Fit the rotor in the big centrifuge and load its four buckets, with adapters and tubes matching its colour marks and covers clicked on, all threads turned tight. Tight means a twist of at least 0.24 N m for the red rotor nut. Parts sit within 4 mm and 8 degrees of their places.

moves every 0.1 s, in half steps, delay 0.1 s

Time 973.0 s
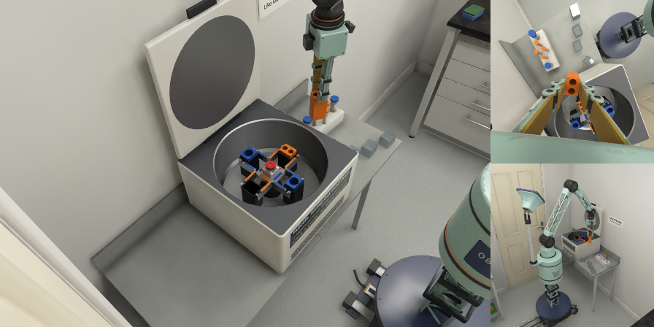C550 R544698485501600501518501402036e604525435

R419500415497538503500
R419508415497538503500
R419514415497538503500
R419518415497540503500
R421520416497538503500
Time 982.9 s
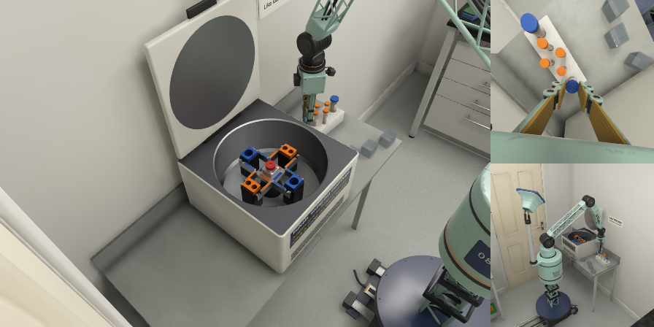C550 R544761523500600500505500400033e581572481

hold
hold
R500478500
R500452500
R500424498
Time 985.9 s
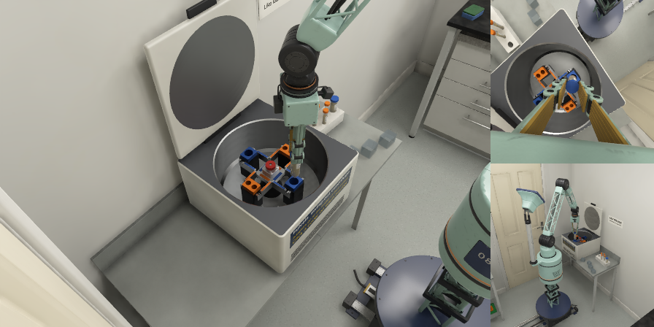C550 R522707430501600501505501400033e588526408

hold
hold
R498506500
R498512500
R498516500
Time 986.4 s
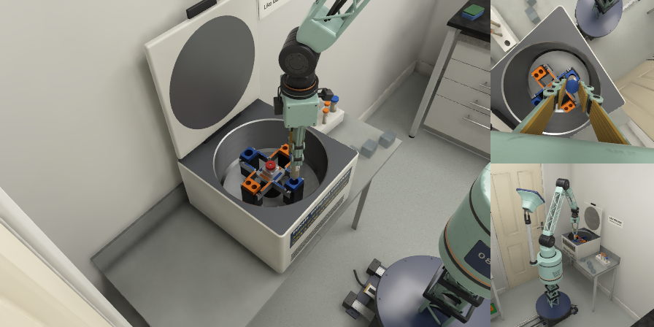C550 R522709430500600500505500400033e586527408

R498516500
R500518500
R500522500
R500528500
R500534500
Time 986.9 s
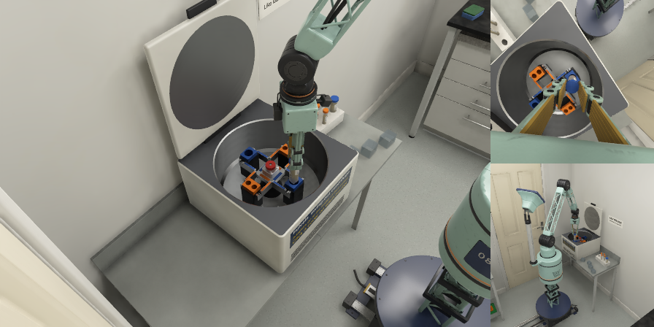C550 R522713430500600500505500400033e583529409

R500548500
R502558499
R500566500
R500564500
R500552500
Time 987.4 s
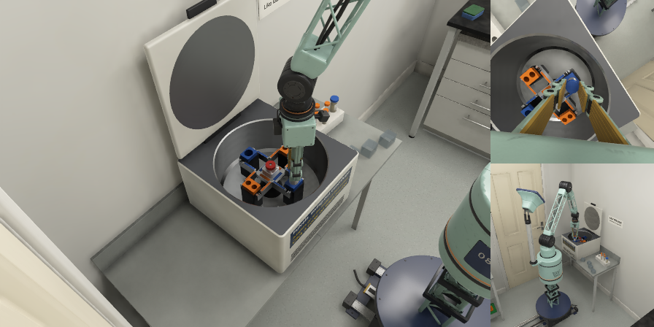C550 R522728430501600500505500400033e574537413

R500536500
R500516500
hold
hold
R500506500500500500515
hold
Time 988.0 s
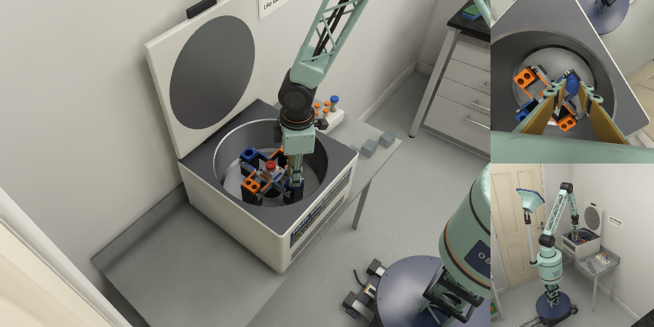C550 R522733430500600500505500400033e568541414

hold
hold
hold
hold
hold
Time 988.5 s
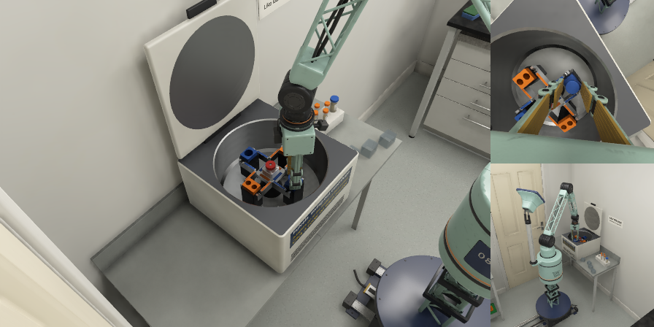C550 R522734430500600500505500400048e568542415

hold
R501472502
R507448514
R522442546
R537460580
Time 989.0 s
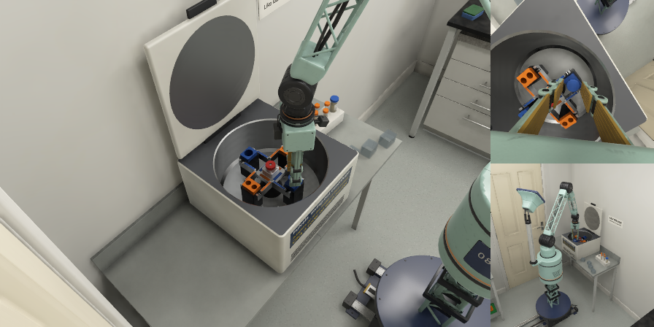C550 R522729431500600500505500400048e572538414

R546474603
R549478608500502500505
R547484607
R549488608
R548490610503500497500
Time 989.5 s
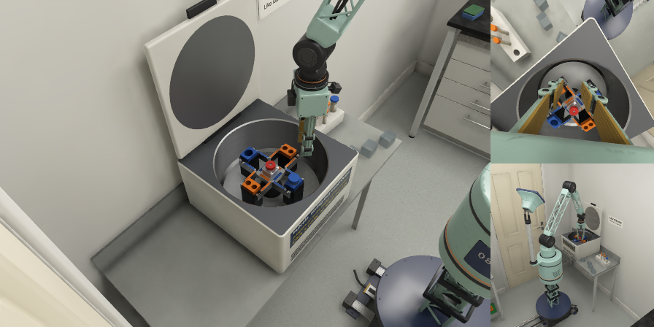C550 R533721455499600499505499400052e585534428

R548494610
R548500610
R548508610
R547522607
R545534605
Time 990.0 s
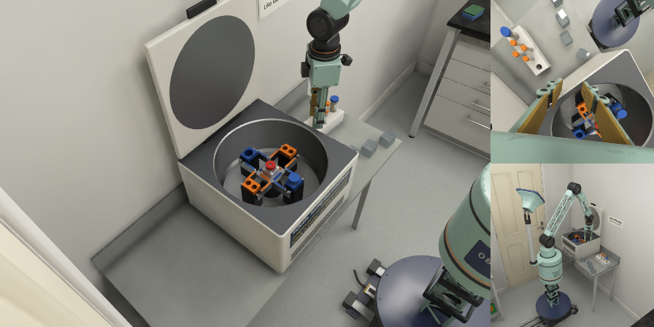C550 R547721486499600498505498400053e595537448

R543538605
R545538605
R545536605
R545536605
R545534605
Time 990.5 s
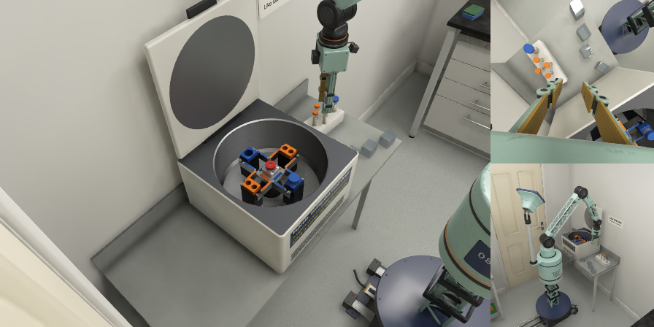C550 R557729510500600498505498400053e598544464

R545536605
R545536605
R545538605
R542540600
R539542589
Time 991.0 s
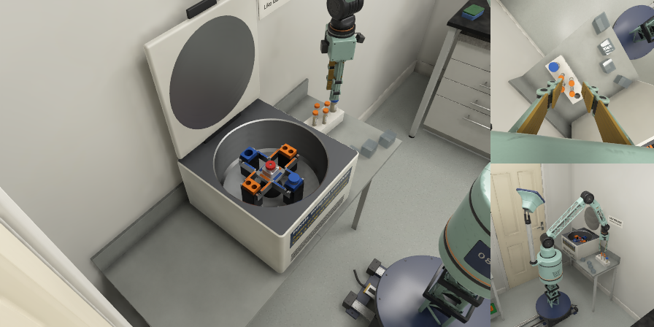C550 R569738537500600498505498400053e604555483

R528542566
R519538541
R508524520
R503510505504498499500
hold
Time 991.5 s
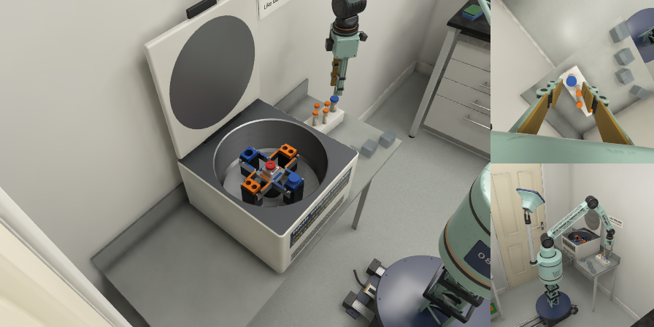C550 R575747552500600498505498400053e607565494

hold
R498522501
R498542501
R498556501
R500550500
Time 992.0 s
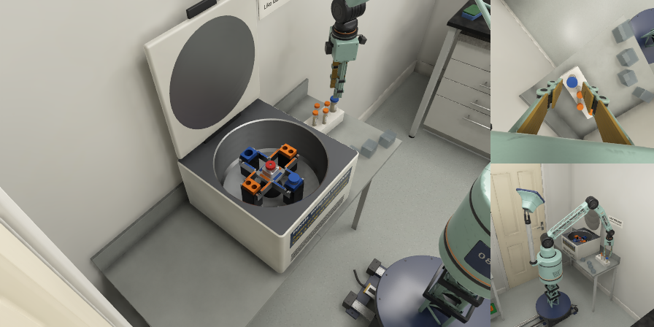C550 R575751552500600500506500400053e606568496

R500540500
R500530500
R500516500
hold
hold
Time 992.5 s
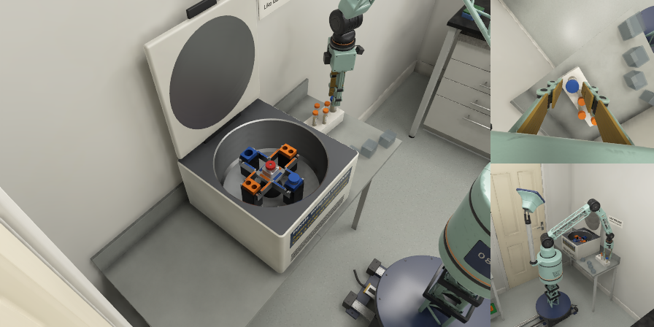C550 R575761552500600500505500400053e603575500

R500500500500500500460
R500502500500500500460
R500500500500500500460
R500500500500500500460
R500500500500500500466
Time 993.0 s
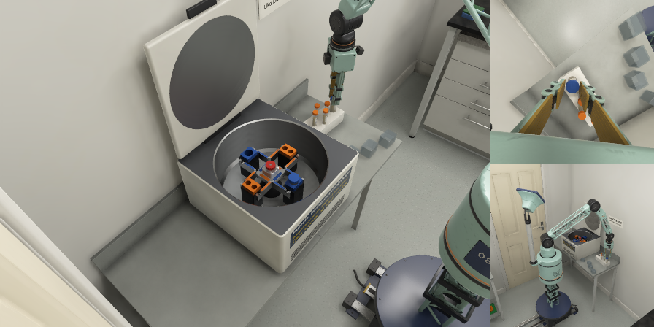C550 R575761552500600500505500400033e603574500

hold
hold
hold
R500478500
R500454498
R500428498
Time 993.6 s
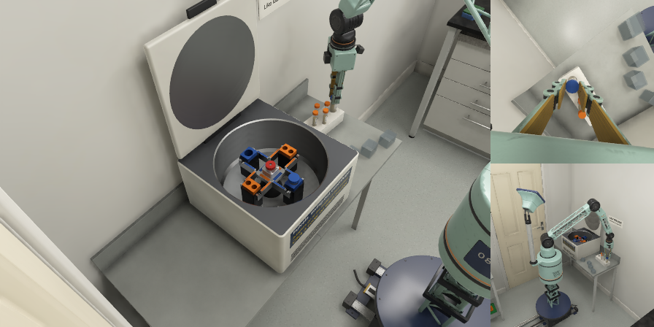C550 R575758552500600500505500400033e604574499

R501420494
R506414473
R510416447
R498420428
R481426422
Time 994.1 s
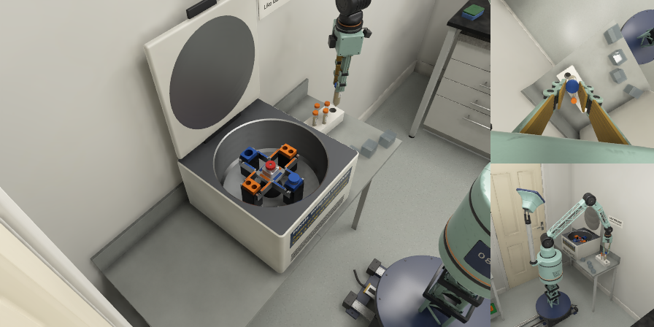C550 R576737545499600501505501400033e609557488

R462430423
R451434427
R443436429496500499500
R436438432
R433442433
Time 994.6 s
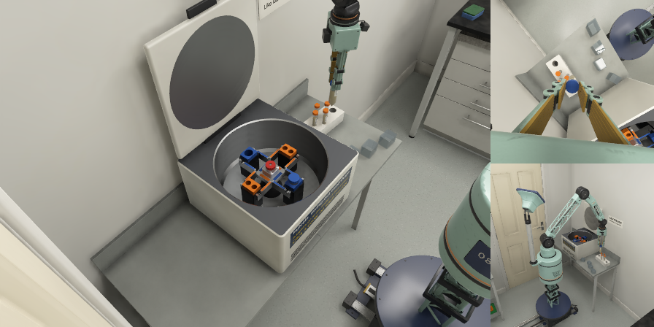C550 R565719525500600502505502400033e607542468

R429444434
R425446435
R423448435
R422452437
R418454436
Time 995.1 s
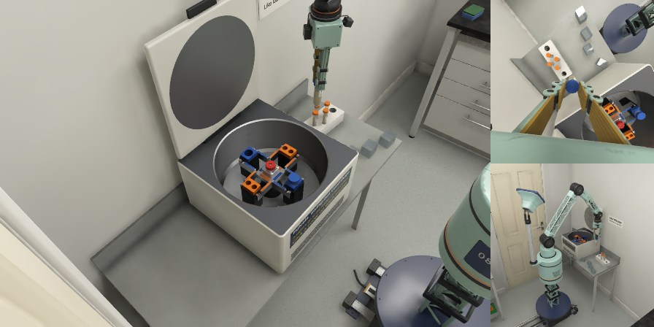C550 R547705508501600501505501400033e603534452

R417456435
R415462435
R415466435
R413472432
R411480432
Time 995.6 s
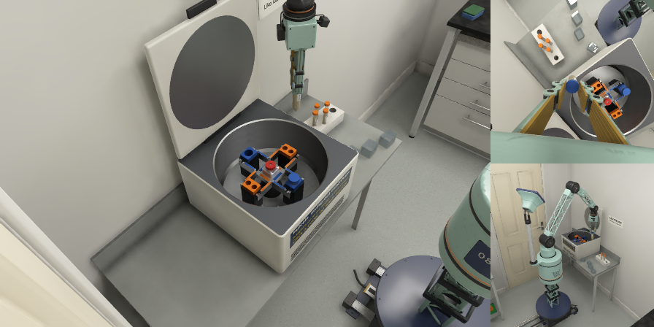C550 R526694492501600501505501400033e596531438

R411490432
R409502433
R411512434
R413524434
R417536435
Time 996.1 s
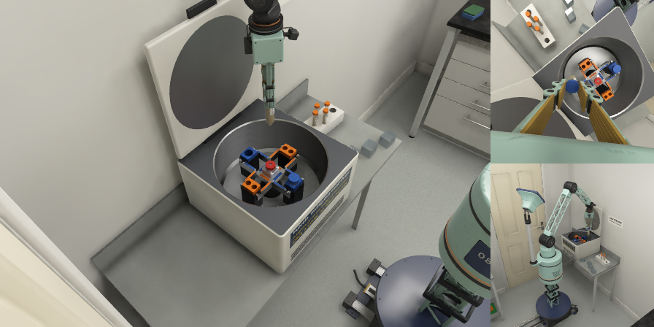C550 R503694474502600501505501400033e584535430

R425548443
R437554452
R456552469
R475544482
R491526494
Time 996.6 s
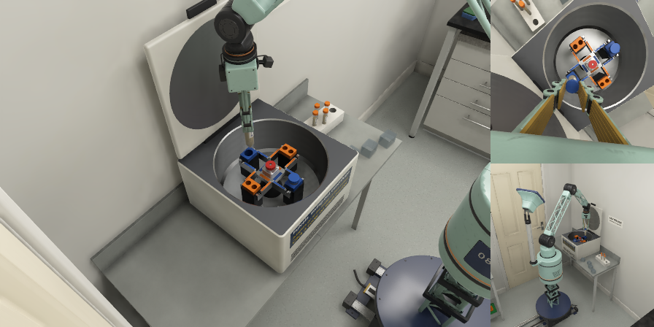C550 R487706462502600501505501400033e569544425

hold
hold
hold
R498506500
R498512500
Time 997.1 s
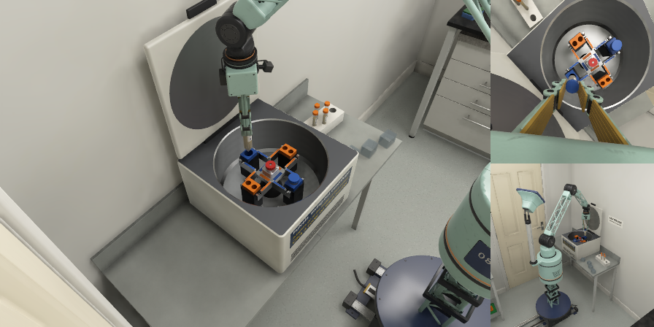C550 R486708462500600500505500400033e568545426

R498516500
R500516500
R502518500
R500522500
R500528500
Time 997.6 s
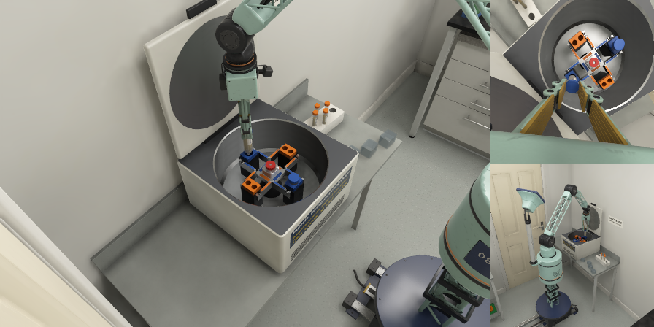C550 R486712462500600500505500400033e566547426

R500534500
R500548500
R500558500
R500566500
R500564500
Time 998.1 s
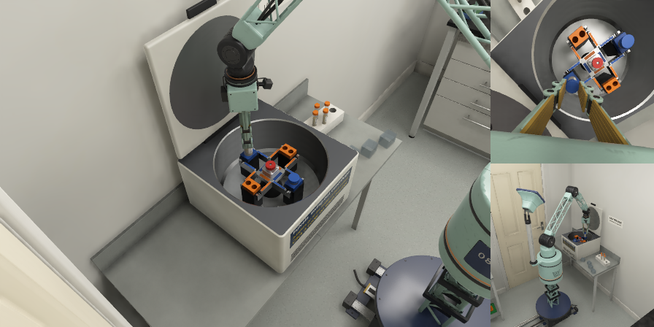C550 R486724461501600500505500400033e561553429

R500550500
R500536500
R500518500
hold
hold
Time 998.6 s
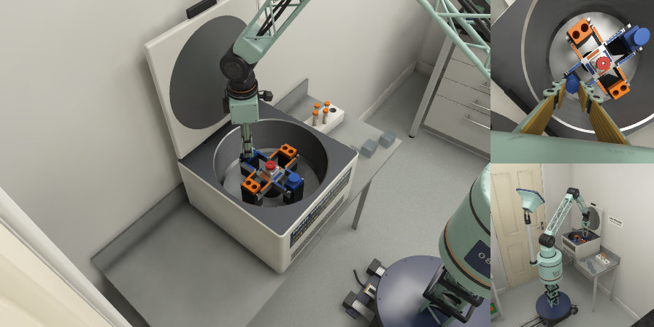C550 R486733462500600500505500400033e556559431

R500506500500500500515
hold
hold
hold
hold
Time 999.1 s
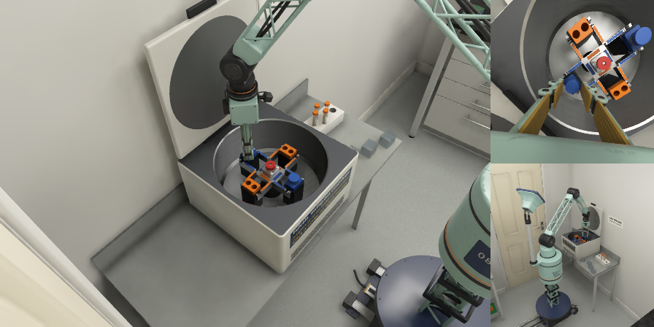C550 R486734462500600500505500400048e556559431

hold
hold
hold
R502474500
R507450506
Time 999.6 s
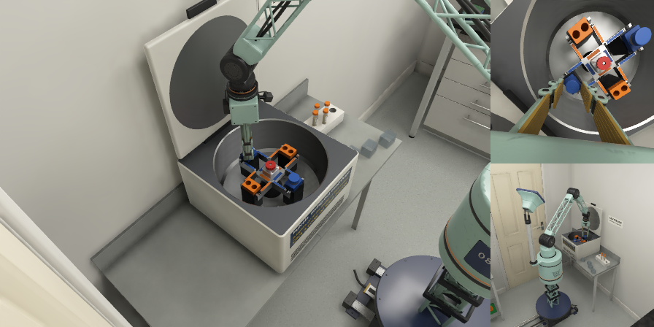C550 R486733462500600500505500400048e556558431

R530440530500498500500
R555456556500492500492
R571470572498484500500
R577474575498478500500
R576480577500474498500
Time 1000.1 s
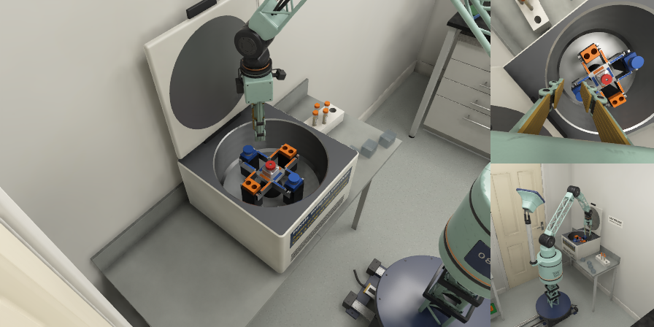C550 R498722473499600500513500401041e566550435

R578484580500472498500
R576490579501470496500
R576496579501468496500
R576504579503468497500
R576512579502468499500
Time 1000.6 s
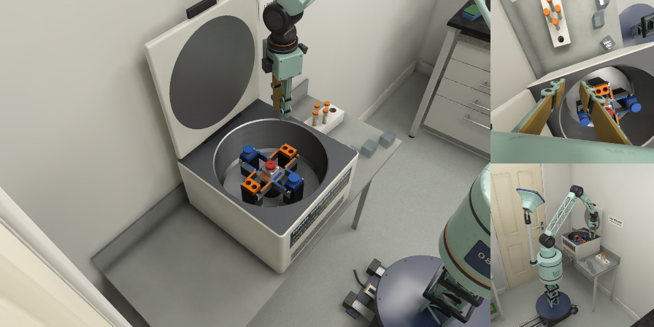C550 R518719493499600499539500408040e579546446

R572524578502470499500
R571536576502470499500
R569544574503470497500
R567548573503472497500
R566552571502472499500
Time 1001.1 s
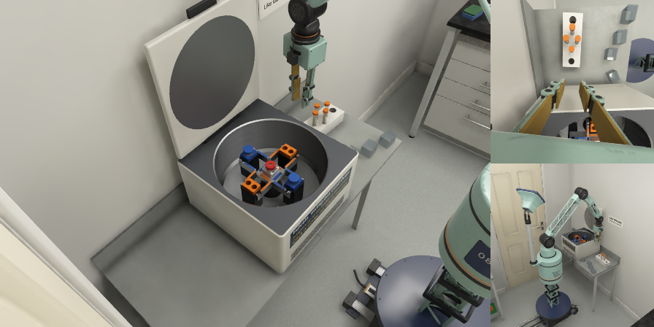C550 R538728515499600499565500424040e589550464

R564556568502476499500
R560558561502484499500
R549558553
R535552535
R518542521504500499500
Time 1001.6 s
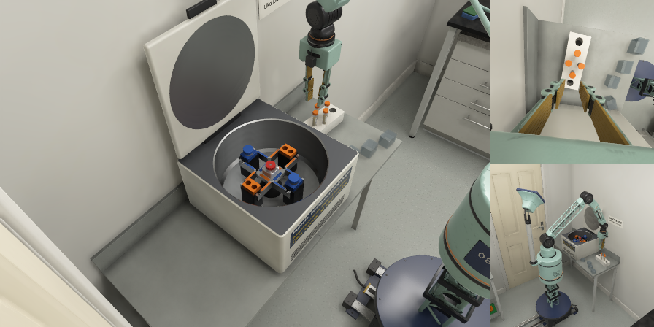C550 R552743530500600498574499433040e593560479

R506524508
R501508502
hold
hold
R500522500
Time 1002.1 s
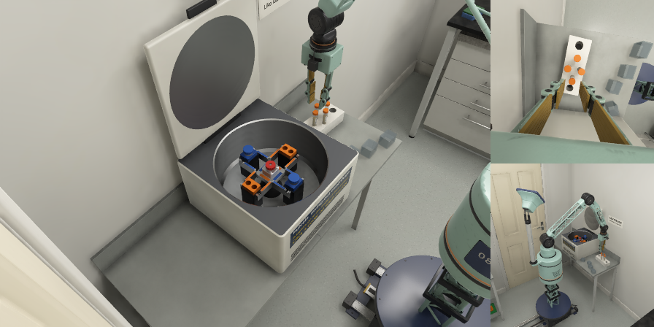C550 R553746531500600500574500433040e592562481

R498544500
R498558500
R498552500
R500540500
R500532500
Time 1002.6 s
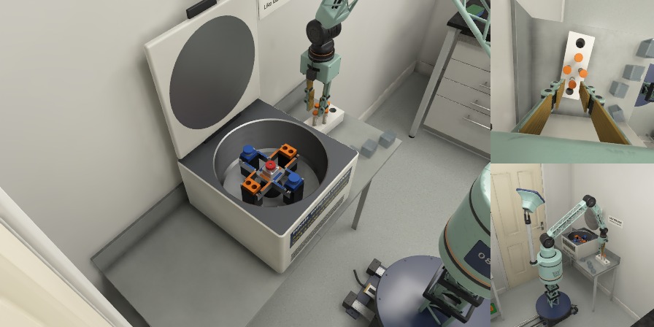C550 R552757531500600500574500433040e588569485

R500516500
hold
hold
R500500500500500500460
hold
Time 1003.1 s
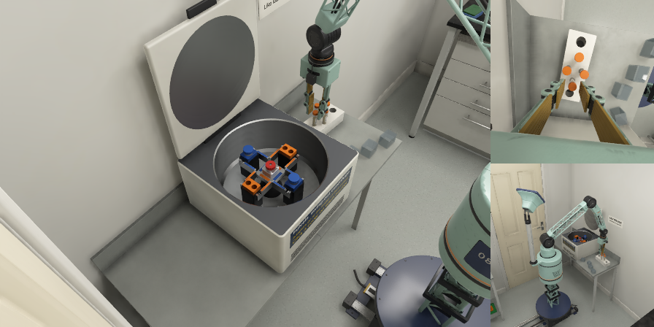C550 R552760531500600500574500433040e587572486

hold
hold
hold
hold
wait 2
R500478500
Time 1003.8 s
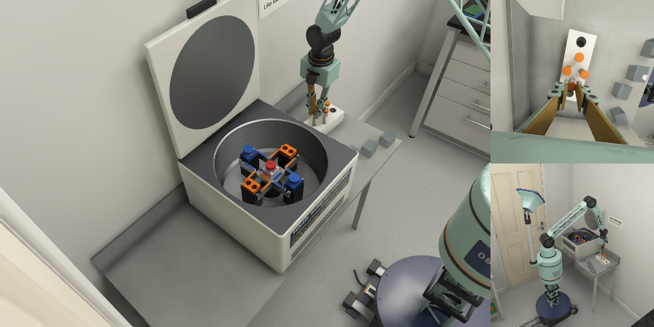C550 R552760531500600500574500433020e587572486

R500452500
R500424498
R497414495
R491404477
R482402461
